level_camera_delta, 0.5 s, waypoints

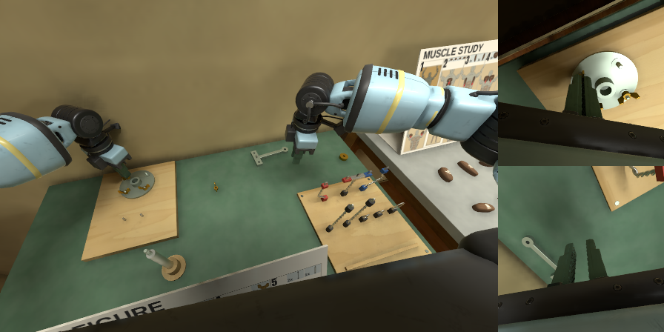R 143 430 371, 0 100 -1, -4 -1 -100, 17. L -404 489 353, 0 100 0, 94 0 -35, 2. Base. Head -10 52. Camera 530, 0 79 62, 100 0 0

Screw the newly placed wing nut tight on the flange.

R500499500 L499502500500623499498 B500500500
